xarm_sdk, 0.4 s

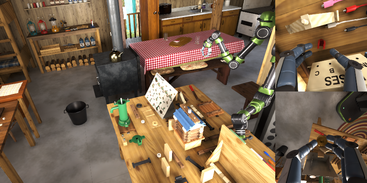R 522 -368 372, 8 11 -99, -79 61 0, 21, tips 0 -18 145, 12 22 146, -12 17 146. L 367 655 87, 0 -1 -100, -17 99 -1, 46, tips 0 32 145, 12 -31 146, -12 -31 146. Base. Camera 783 1667 1190, 21 -82 -54, -98 -20 -7
right.set_servo_cartesian([522.2, -368.3, 372.0, 180.0, 8.0, -127.7])
right.set_gripper_position(142)
right.move_thumb(0.0, -18.4, 145.3)
right.move_index(11.5, 22.2, 146.1)
right.move_middle(-11.5, 17.3, 146.5)
left.set_servo_cartesian([366.5, 655.1, 87.2, -179.7, -0.3, -170.4])
left.set_gripper_position(310)
left.move_thumb(0.0, 31.9, 145.1)
left.move_index(11.5, -31.0, 146.5)
left.move_middle(-11.5, -31.2, 146.1)
base.move(0.0, 0.0, 0.0)

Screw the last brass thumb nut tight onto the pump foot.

right.set_servo_cartesian([522.2, -368.1, 372.3, 179.9, 8.1, -127.7])
right.set_gripper_position(41)
right.move_thumb(0.0, -14.8, 144.4)
right.move_index(11.5, 20.2, 145.3)
right.move_middle(-11.5, 14.4, 145.5)
left.set_servo_cartesian([367.5, 655.4, 43.6, -179.7, -0.3, -172.3])
left.set_gripper_position(311)
left.move_thumb(0.0, 32.1, 145.1)
left.move_index(11.5, -31.2, 146.4)
left.move_middle(-11.5, -31.3, 146.1)
